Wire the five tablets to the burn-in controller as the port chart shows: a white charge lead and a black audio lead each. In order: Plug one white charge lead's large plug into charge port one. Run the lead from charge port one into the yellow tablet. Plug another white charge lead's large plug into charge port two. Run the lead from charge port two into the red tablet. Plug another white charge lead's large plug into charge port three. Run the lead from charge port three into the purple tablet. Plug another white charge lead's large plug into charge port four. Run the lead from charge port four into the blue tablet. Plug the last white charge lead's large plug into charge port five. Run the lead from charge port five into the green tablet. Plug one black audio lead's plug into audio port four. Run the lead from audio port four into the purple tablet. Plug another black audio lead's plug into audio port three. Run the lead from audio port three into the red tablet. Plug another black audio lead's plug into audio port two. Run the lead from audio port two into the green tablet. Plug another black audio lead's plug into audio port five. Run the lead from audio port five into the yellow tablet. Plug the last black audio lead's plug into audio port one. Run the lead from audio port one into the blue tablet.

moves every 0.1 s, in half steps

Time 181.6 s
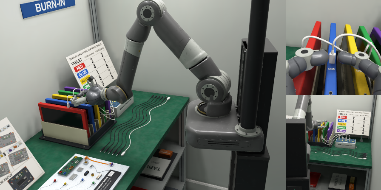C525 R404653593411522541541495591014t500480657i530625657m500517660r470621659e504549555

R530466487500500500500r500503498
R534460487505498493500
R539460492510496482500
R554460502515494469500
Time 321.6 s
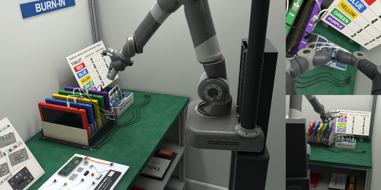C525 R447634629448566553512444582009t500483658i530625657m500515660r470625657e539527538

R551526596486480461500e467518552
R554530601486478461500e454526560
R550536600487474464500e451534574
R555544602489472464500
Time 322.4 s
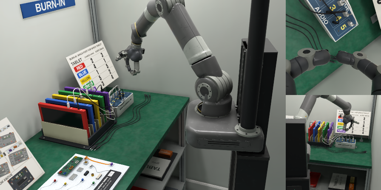C525 R472653673477595522449469580009t500483658i530625657m500515660r470625657e523546574

R559566591493460478500
R558572588492458480500
R557578586493458485500
R554584581496456488500
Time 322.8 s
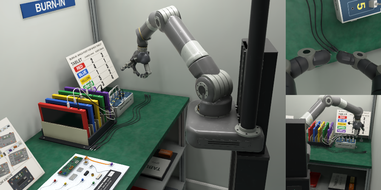C525 R485669692487599509423484561009t500483658i530625657m500515660r470625657e523567597

R555590574496456492500
R550592564496456494500
R538586549496462499500
R524574534497470501500
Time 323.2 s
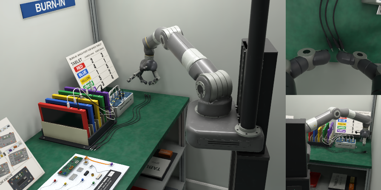C525 R496687705490599501407490536009t500483658i530625657m500515660r470625657e529593614

R513556517499478502500
R506540508499486502500
R501518503502494501500
R500504500502498501500
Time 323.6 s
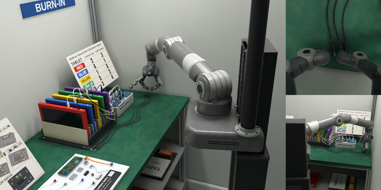C525 R498699708489599498403490522009t500483658i530625657m500515660r470625657e531604618

hold
hold
R501520496501502503500
R501542490502502505500
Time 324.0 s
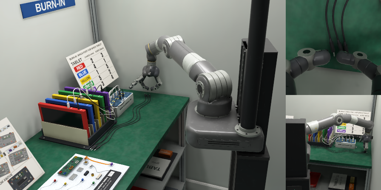C525 R498700708488599499403489522009t500483658i530625657m500515660r470625657e531603617

R502550488502502507500
R502544488502500507500
R503534492
R501522498
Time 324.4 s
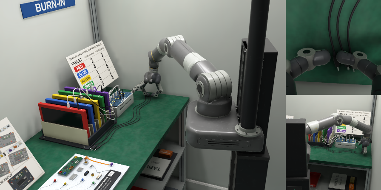C525 R499710706484599500404485522009t500483658i530625657m500515660r470625657e533603618

R500512500
R502504501
R513502500
R522504499
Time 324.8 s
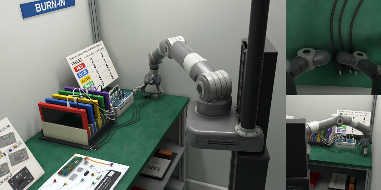C525 R500712706484599500404484522009t500483658i530625657m500515660r470625657e533604618

R527502501
R525500500
R517500500
hold
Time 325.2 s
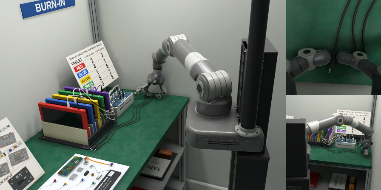C525 R505712706484599500404484522008t500483658i530625657m500515660r470625657e536602619

hold
hold
R499502504500512494500
R498502506503522486500
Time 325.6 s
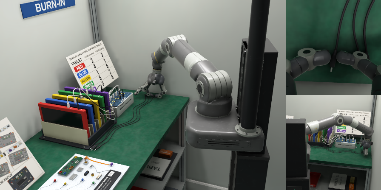C525 R505712707487599501405487528008t500483658i530625657m500515660r470625657e535602618

R494502504502524484500
R494502504501522485500
R499502504501512490500
hold
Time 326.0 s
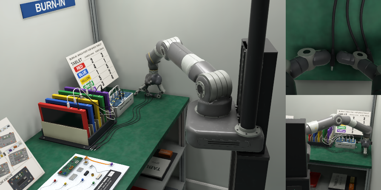C525 R504713707497600503408496540009t500483658i530625657m500515660r470625657e529605617

hold
Rt500504500m500495499
R501502498500496500500t500505500m500495500
Rt500505500m500495500
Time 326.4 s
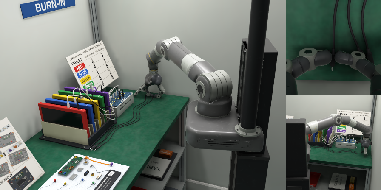C525 R505713707497600503408496538003t500486658i530625657m500512660r470625657e529605617

Rt500499500m500499500
R501502498501500504500t500501499i500497502m500495497r500498501
R501500498504500508500t500502498i500495504m500493496r500497502
R503488499504500508500t500503499i500495505m500494497r500497502
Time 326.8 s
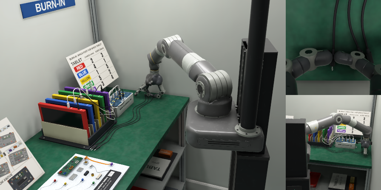C525 R505712707493600505408492538001t500486657i530621659m500511660r470622659e530602617

R500476500i500496503r500496504
R500468500501500503500i500496503
R500468500t500504498i500496503m500494497r500495504
R502480501i500497502r500498501
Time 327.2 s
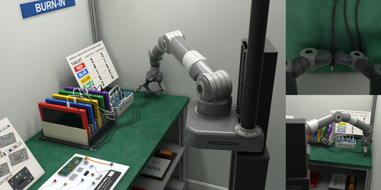C525 R505706707491599506408490538001t500486658i530617663m500511660r470618663e531597616

Rt500505498i500497502m500493496
R500500500i500497502m500492495r500497502
Rt500506497i500498502m500491495r500495504
R501496498
